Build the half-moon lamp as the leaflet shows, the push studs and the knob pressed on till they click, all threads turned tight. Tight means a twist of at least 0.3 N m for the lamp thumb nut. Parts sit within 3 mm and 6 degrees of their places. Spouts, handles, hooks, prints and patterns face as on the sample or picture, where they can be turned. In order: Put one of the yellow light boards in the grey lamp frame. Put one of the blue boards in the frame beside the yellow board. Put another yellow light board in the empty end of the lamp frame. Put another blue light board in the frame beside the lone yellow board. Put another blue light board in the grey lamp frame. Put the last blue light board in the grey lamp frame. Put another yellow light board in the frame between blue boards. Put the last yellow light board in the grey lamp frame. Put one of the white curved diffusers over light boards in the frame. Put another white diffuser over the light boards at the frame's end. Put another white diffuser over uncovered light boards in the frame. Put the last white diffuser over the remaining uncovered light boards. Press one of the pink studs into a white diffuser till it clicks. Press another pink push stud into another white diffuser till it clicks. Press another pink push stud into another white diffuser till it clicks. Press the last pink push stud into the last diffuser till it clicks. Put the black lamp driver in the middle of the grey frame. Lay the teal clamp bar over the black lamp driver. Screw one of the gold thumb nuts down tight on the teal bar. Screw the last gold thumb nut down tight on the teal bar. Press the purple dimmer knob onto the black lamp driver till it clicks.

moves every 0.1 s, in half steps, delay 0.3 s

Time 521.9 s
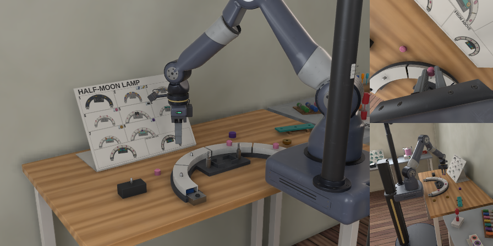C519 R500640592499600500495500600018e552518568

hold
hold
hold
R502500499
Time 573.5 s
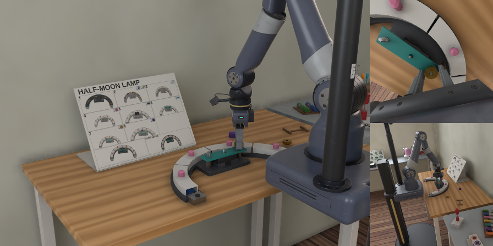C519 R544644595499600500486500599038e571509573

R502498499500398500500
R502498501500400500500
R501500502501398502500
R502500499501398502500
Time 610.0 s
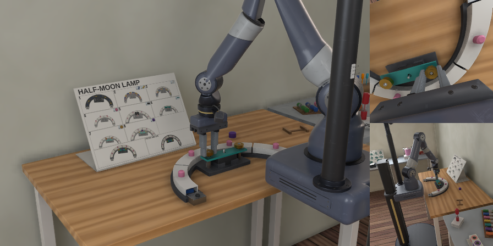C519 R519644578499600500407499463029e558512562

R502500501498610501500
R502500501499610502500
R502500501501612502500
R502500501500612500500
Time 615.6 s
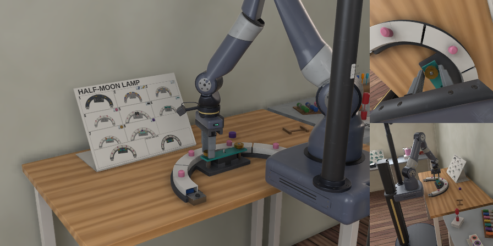C519 R519644578499600499448500586038e557512562

R502500499501390502500
R502498501501390502500
R502498501502390499500
R502498499502390499500
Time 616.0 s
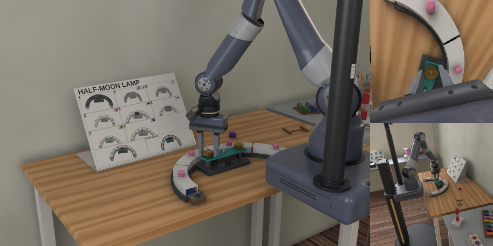C519 R518644578499600499402500520038e557512563

R502500499500390500500
R502500499501398502500
R502498501501436502500
hold
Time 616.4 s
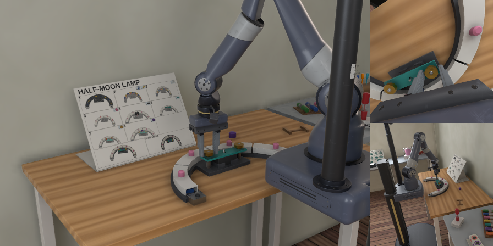C519 R519644578500600499419500441038e557512562

hold
R502500499500500500485
hold
hold
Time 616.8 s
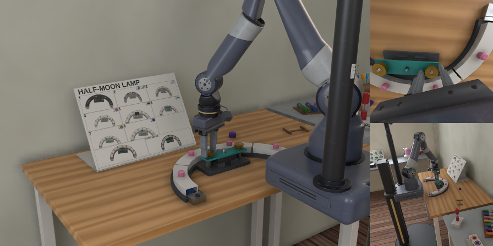C519 R519644578499600500439499421038e558512562

hold
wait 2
R502498501500546500490
R502500501500594500500
R502500501498608501500
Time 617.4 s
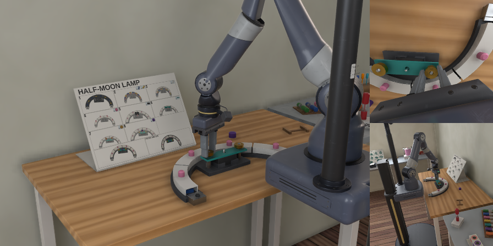C519 R519644578499600500439499420031e557512562

R502500499498608501500
R502500499498608501500
R502500499498610501500
R502500499498610501500
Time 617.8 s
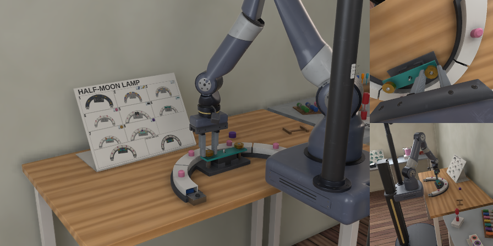C519 R519644578500600500403499474031e557512562

R501500502500610500500
R501500502500610500500
R501498502498608501500
R501498502498610501500
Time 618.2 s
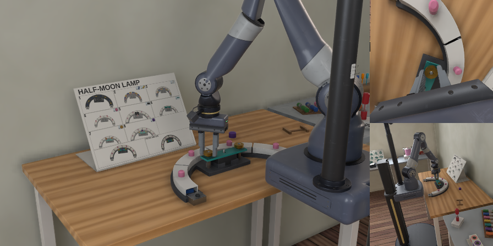C519 R519644578499600500416500554031e557512562

R501498502500610500500
R501498502500608500500
R501500502498608501500
R501500502498608501500
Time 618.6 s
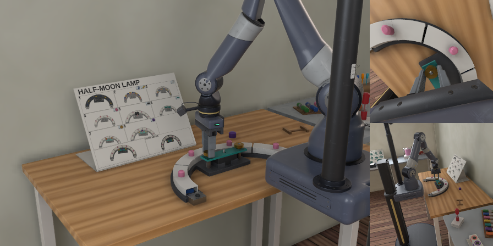C519 R519644578499600500484500599031e557512562

R501500502498608501500
R501500502498608501500
R501500502498610501500
R501500502501612502500
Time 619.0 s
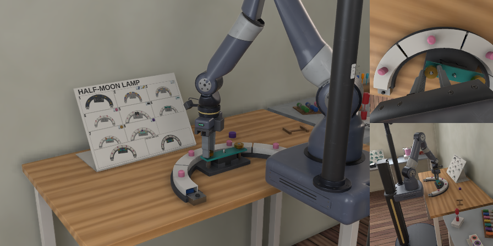C519 R519644578500600500561500579031e557512562

R501500502501610502500
R501500502501610502500
R501500502499612502500
R502500501499608502500
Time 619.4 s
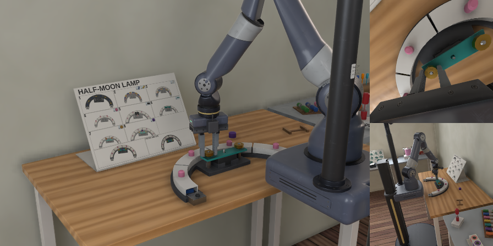C519 R519645578500600500600500508031e557512562

R502500501500610500500
R502500501500610500500
R502500501500612500500
R502500501500610500500
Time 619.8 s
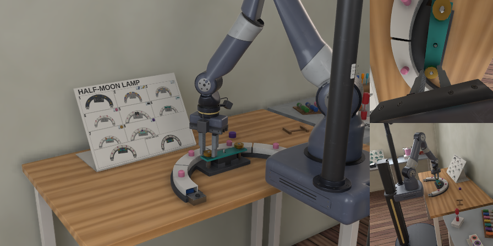C519 R519645578500600499573500431031e557512562

R502498501500600500510
R502498501500564500507
R502498501500522500500
hold
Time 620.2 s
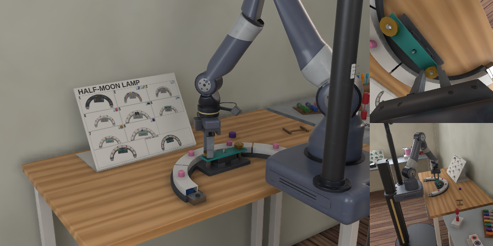C519 R519645578500600500498500400031e557512562

R502500499
hold
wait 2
R502498499500454500500
R502498499500408500500
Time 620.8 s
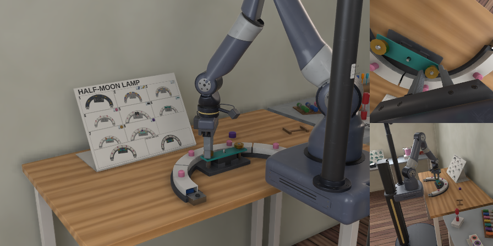C519 R519645578500600500480500402038e557512562

R502498499500392500500
R502500499500392500500
R502500501500390500500
R502498501500390500500
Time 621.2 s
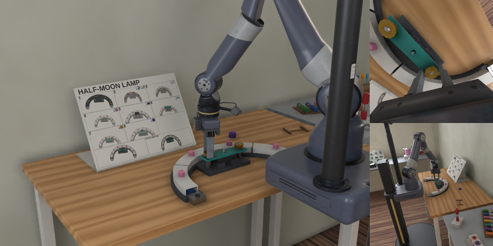C519 R519645578500600500534500406038e557512562

R502498499500390500500
R502500499500388500500
R502500499500388500500
R502498501500390500500
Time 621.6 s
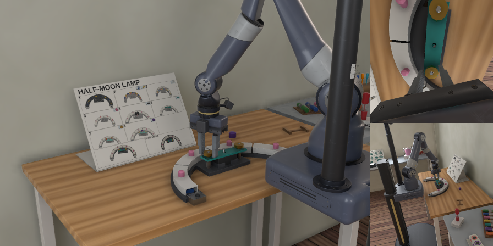C519 R519644578500600500592500461038e557512562

R502498499501390502500
R502500499500392500500
R502500499500390500500
R501498502500390500500
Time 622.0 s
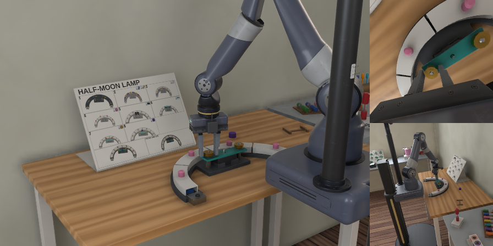C519 R519645578499600500590500543038e557512562

R502498501500390500500
R502498499500390500500
R502500499500390500500
R502500499502390501500
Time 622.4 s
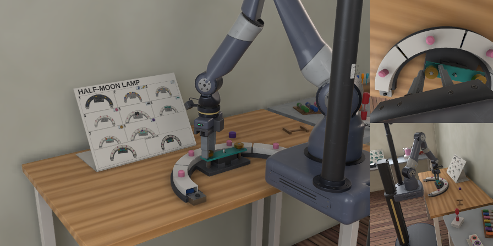C519 R518645578499600500529500596038e557512562

R502498499502390501500
R502498499500392500500
R502498501500390500500
R502500501500390500500
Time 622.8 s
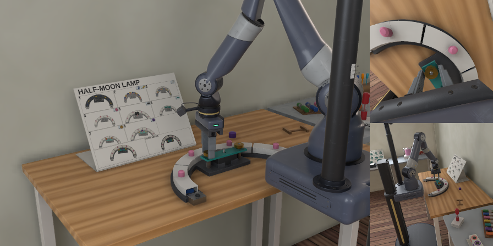C519 R518645578499600500448499586038e557512562

R502500499500390500500
R502500499502392499500
R502498499502390499500
R502498499500388500500
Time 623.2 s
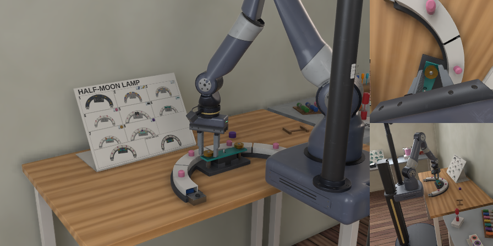C519 R518645578499600499402499520038e557512563

R502498499500392500500
R502498501500398500500
R502498499500436500500
R502500499501480502500
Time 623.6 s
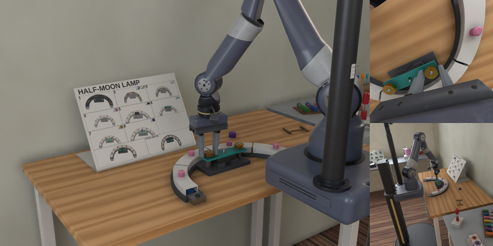C519 R518645578500600500419500441038e557512562

hold
R502498501500500500485
hold
hold
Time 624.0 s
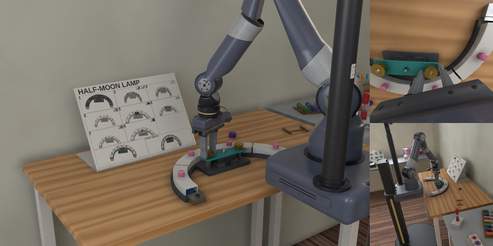C519 R518645578499600500440500420038e557512562

hold
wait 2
R502500499500546500500
R502500499498592501500
R502500499498608501500
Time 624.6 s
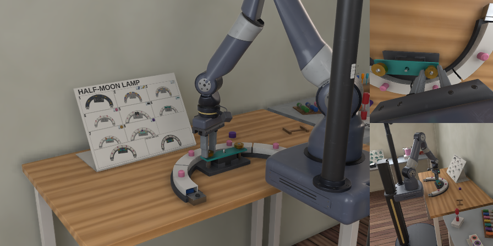C519 R519645578500600500440500420031e557512562

R502500499498608501500
R502500499499610502500
R502500499501610502500
R502500499501610502500
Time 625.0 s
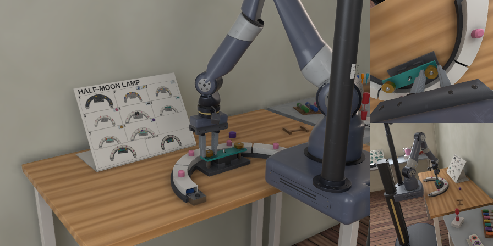C519 R519645578500600500404500474031e557512562

R500500500499610502500
R500500500499608502500
R500500500501608502500
R500500500500610500500
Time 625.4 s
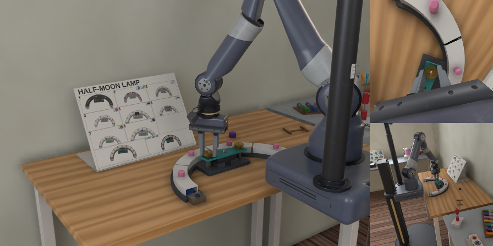C519 R519645578500600500416500554031e557512562

R500500500500610500500
R502500499501610502500
R502500499501610502500
R502500499500610500500
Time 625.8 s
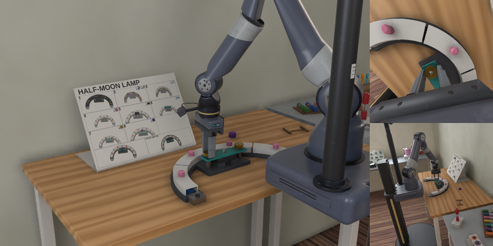C519 R519645578500600500483500598031e557512562

R502500499498610501500
R502500499498610501500
R502500499498610501500
R502500499498610501500
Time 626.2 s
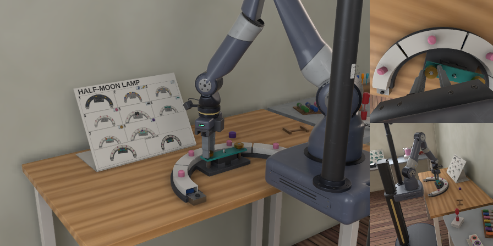C519 R519645578500600500561500579031e557512562

R502500499498610501500
R502500499499610502500
R502500499501610502500
R502500499501610502500
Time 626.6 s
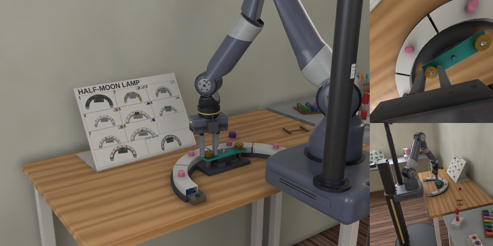C519 R519645578500600500600500508031e557513562

R502500499501610502500
R502500499501610502500
R502500499501610502500
R502500499501610502500
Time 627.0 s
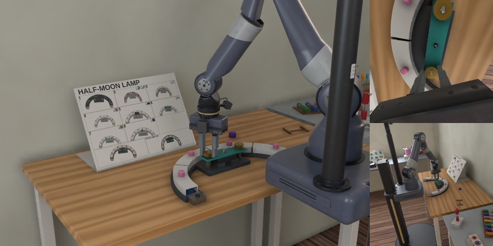C519 R519645578500600500573500432031e557513562

R502500499501602502510
R502500499500562500507
R500498500500522500500
hold
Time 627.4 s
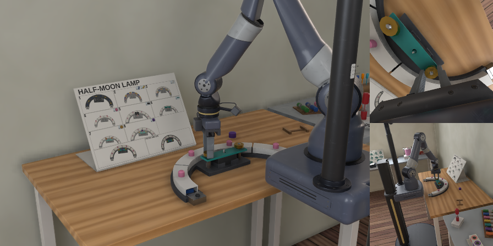C519 R519645578500600500499500400032e557513562

hold
hold
R502500501500454500500
R502500501500408500500
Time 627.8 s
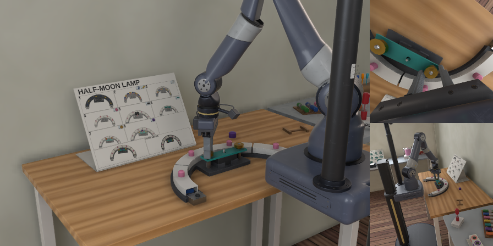C519 R518645578500600500480500402038e557513562

R502498499500394500500
R502498499501394502500
R504498499498392501500
R504500501500392500500
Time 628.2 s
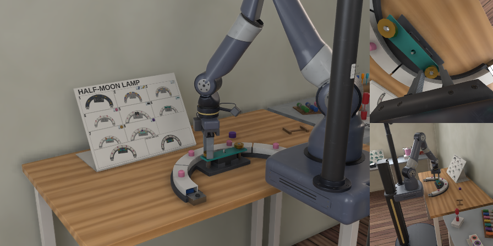C519 R518645578500600500533500406038e557513562

R502500501500392500500
R502498499500394500500
R502498499500394500500
R502500499500392500500
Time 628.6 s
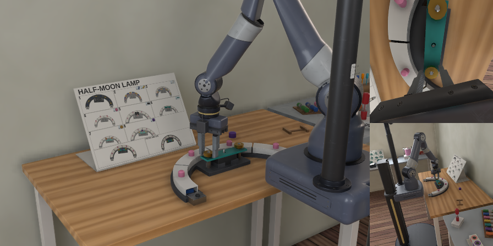C519 R519645578500600500592500460038e557513562

R502500501500394500500
R502498501500394500500
R502498501500394500500
R502500499500400500500
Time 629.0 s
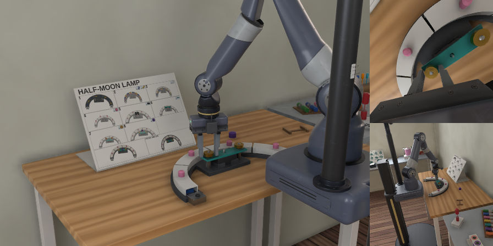C519 R519645578500600500592500539038e557513562

R502500499500438500500
hold
hold
R502498501500500500485
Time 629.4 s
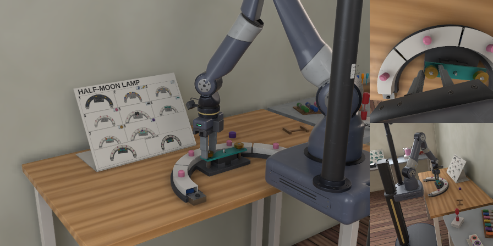C519 R519645578500600500548500588038e557513562

hold
hold
hold
hold
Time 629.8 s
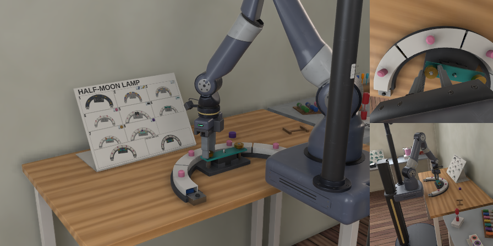C519 R519645578500600500547500588029e557513562

R502498499500500500493
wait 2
R502498501500542500500
R502498501500578500504
R502498501500576500500
R502498501500562500500
R502498501500554500500
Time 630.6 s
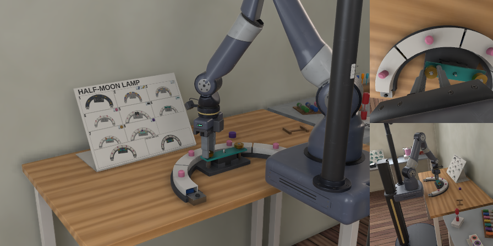C519 R519645578500600500564500577029e557513562

R502498499500552500500
R502498499500550500500
R502498499500552500500
R502498501500552500500
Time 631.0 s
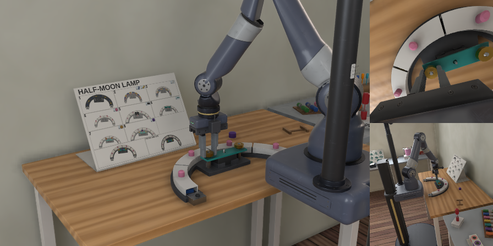C519 R519645578500600500592500539029e557513562

R502498501500550500500
R502498499500484500500
R502498499500464500500
hold
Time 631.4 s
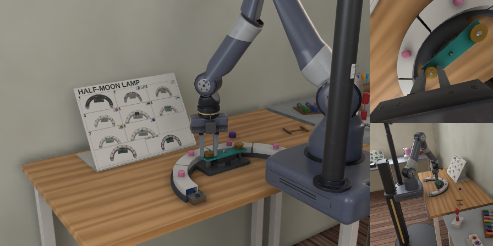C519 R519645578500600500600500502029e557513563

hold
hold
R502498499500518500500
R502498499500534500500
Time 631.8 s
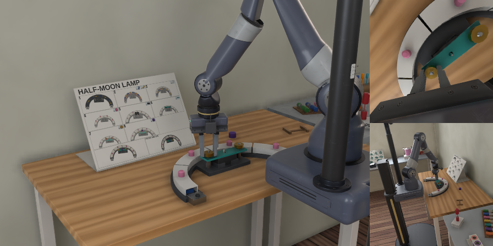C519 R519645578500600500599500513029e557513563

R502498499500528500500
hold
hold
R502498499500522500500
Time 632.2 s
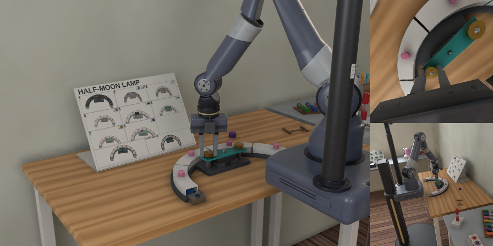C519 R519645578500600500600500500029e557513563

R502498499500536500500
R502498499500526500500
R502498501500514500500
hold
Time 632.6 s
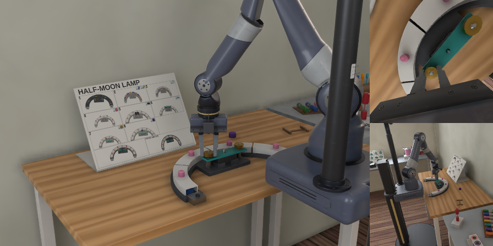C519 R519645578500600500599499489029e557513562

hold
R502498501500504500510
R502498501500504500508
hold
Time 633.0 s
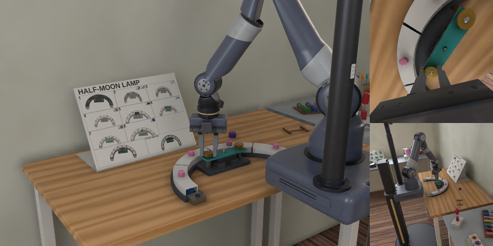C519 R519645578500600499598499482029e557513563

R502500499
hold
hold
hold
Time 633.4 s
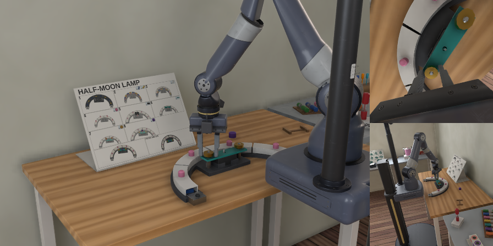C519 R519645578501600499598499481037e557513563

R502482499
R503466503501494502508
R509460516501476502500
R514464529500456500500
R518474543500442500500
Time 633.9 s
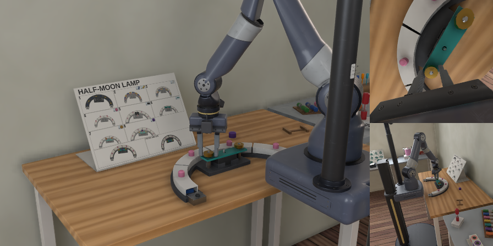C519 R518642578500600500598500481037e559511562

R521484554500436500500
R522490558500434500500
R522494556500432500500
R524496556502430499500
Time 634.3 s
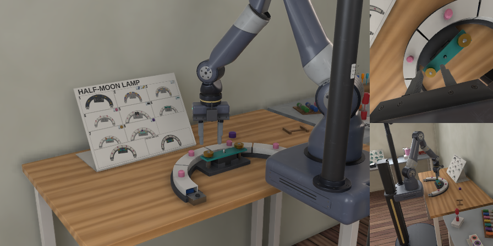C519 R521636585500600500599500517045e565508564

R522498556502430499500
R522500558500430500500
R524500558500430500500
R524498558502430499500
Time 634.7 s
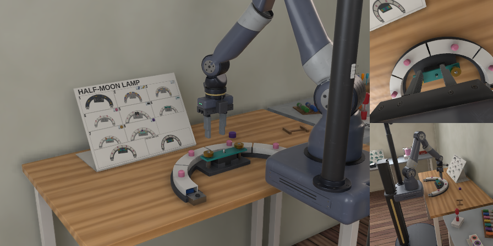C519 R526635598500600500577500563045e568509570

R524498556502432499500
R522500558500432500500
R522500556500432500500
R522498558502430499500
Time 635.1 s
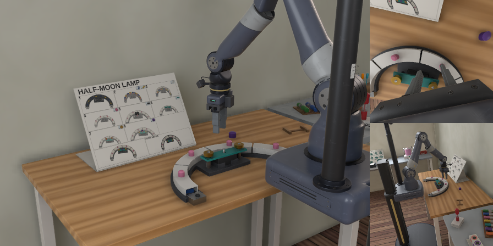C519 R530635611500600500535500594045e570510576

R524498556502430499500
R524500556500430500500
R522500558500430500500
R522502556500432500500
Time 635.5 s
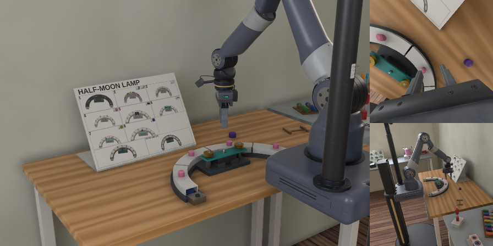C519 R535635624500600500484500599045e572513583

R522504556502432499500
R524508556502430499500
R523512554500430500500
R520520551500432500500
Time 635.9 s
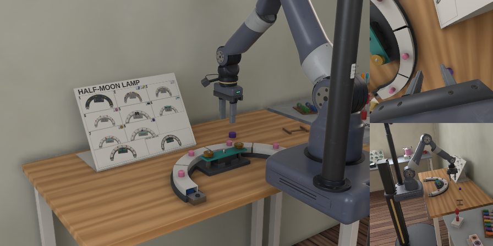C519 R539635636500600499436500577045e573516590

R519528547500432500500
R516534537502436499500
R511538524502444499500
R506534513500458500500
